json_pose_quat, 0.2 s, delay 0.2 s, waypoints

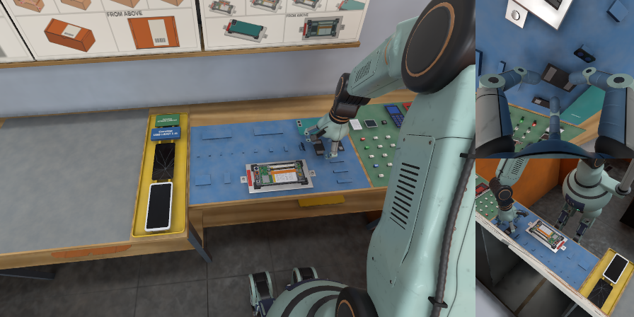R 458 -138 850, 0 0 -100, 100 0 0, 48, tips 0 -32 133, 28 16 132, -27 16 132. Base. Camera 42 203 1488, 53 -6 -85, -10 -99 0
{"arm": {"position": [0.458, -0.138, 0.850], "rotation": [0.001, -0.706, -0.708, 0.000], "gripper": 0.048, "thumb": [0.000, -0.032, 0.133], "index": [0.028, 0.016, 0.132], "middle": [-0.027, 0.016, 0.132]}, "base": [0.000, 0.000, 0.000]}

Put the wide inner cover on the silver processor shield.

{"arm": {"position": [0.457, -0.137, 0.845], "rotation": [-0.001, -0.708, -0.706, -0.002], "gripper": 0.047}}
